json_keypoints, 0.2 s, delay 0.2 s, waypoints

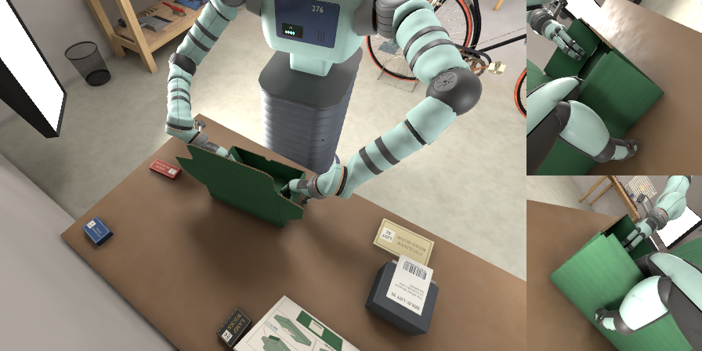R 471 -104 32, 9 26 -96, -1 96 26, 27, tips 13 23 103, 18 63 105, 3 63 105. L 474 137 14, 8 -6 -99, 3 100 -6, 36, tips 13 -15 104, 18 -64 105, 3 -64 105. Base. Camera 878 252 761, -49 -27 -83, -42 90 -5
{"right": {"points": [459.5, -135.4, 147.0, 470.9, -126.6, 25.6, 470.3, -81.0, 38.0], "thumb": [13.1, 23.1, 103.0], "index": [18.0, 63.1, 105.1], "middle": [3.3, 62.9, 104.6]}, "left": {"points": [464.9, 144.1, 133.3, 475.1, 164.5, 12.2, 473.5, 108.7, 15.6], "thumb": [12.7, -15.2, 104.2], "index": [17.6, -63.8, 105.2], "middle": [2.9, -63.6, 105.5]}, "base": [0.0, 0.0, 0.000]}

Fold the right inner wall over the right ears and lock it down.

{"right": {"points": [461.0, -137.7, 145.0, 472.1, -120.8, 25.7, 471.7, -91.6, 33.6], "thumb": [14.1, 30.1, 102.0], "index": [17.0, 53.1, 104.1], "middle": [3.3, 56.9, 104.6]}, "left": {"points": [465.0, 144.5, 125.1, 474.6, 167.9, 4.1, 472.9, 108.6, 7.1], "thumb": [12.7, -14.9, 104.2], "index": [18.0, -68.9, 106.7], "middle": [3.8, -63.1, 104.7]}, "base": [0.0, 0.3, 0.000]}
